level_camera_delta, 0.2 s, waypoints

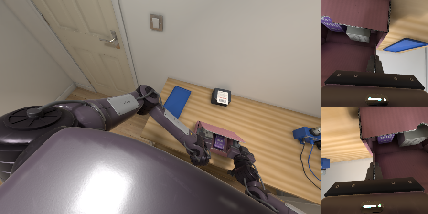R 421 682 185, 33 52 79, -91 -4 41, 2. L 231 682 258, 28 51 81, -95 5 30, 2. Head 27 58. Camera 814, 0 85 53, 100 0 0

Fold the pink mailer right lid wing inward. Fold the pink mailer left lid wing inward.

R497512495513500495498 L498513494514500495498
